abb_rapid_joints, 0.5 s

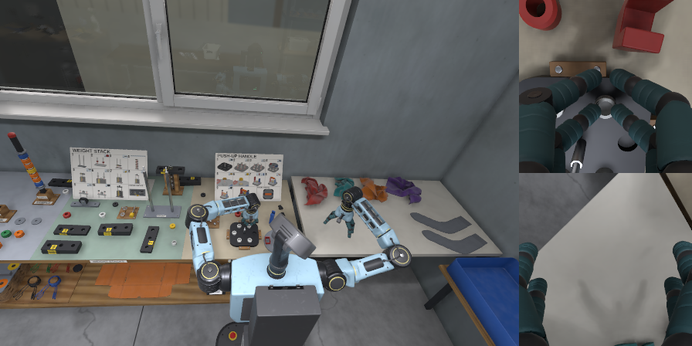R joints -23 99 45 113 -73 106 161, 379 -382 206, -1 0 -100, 65 76 -1, 112, tips 19 -66 131, 19 66 131, -19 66 131, -19 -66 131. L joints 96 22 -103 88 -97 73 -23, 544 51 43, 24 -1 -97, 0 -100 1, 6, tips 19 11 131, 19 -11 131, -19 -12 132, -19 13 132. Torso joints 537. Base. Camera -457 186 1236, 76 -12 -64, -7 -99 10
T_ROB_R: MoveAbsJ [-22.9,99.2,44.6,112.8,-73.3,106.3,160.6], vmax, fine, tool0;
T_ROB_R: g_MoveTo 111.7;
T_ROB_R: Set_thumb [18.6,-65.9,131.1];
T_ROB_R: Set_index [18.6,65.8,131.2];
T_ROB_R: Set_middle [-18.6,65.8,131.2];
T_ROB_R: Set_ring [-18.6,-65.8,131.2];
T_ROB_L: MoveAbsJ [96.3,22.0,-102.8,87.6,-96.6,73.4,-22.5], vmax, fine, tool0;
T_ROB_L: g_MoveTo 5.8;
T_ROB_L: Set_thumb [18.8,11.1,131.3];
T_ROB_L: Set_index [18.6,-10.9,130.7];
T_ROB_L: Set_middle [-18.6,-11.9,131.6];
T_ROB_L: Set_ring [-18.6,13.0,131.9];
Set_torso [537.4];
Set_base [0.0,0.0,0.0];

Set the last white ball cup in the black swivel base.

T_ROB_R: MoveAbsJ [-22.8,99.1,44.6,112.9,-73.4,106.4,160.7], vmax, fine, tool0;
T_ROB_R: Set_thumb [18.6,-65.8,131.2];
T_ROB_R: Set_index [18.6,65.7,131.2];
T_ROB_R: Set_middle [-18.6,65.7,131.2];
T_ROB_R: Set_ring [-18.6,-65.7,131.2];
T_ROB_L: MoveAbsJ [97.0,22.2,-102.4,88.0,-96.4,74.0,-22.4], vmax, fine, tool0;
T_ROB_L: g_MoveTo 6.0;
T_ROB_L: Set_thumb [18.8,11.0,131.3];
T_ROB_L: Set_index [18.6,-11.5,131.2];
T_ROB_L: Set_ring [-18.6,12.7,131.4];
Set_base [0.0,-0.1,0.0];
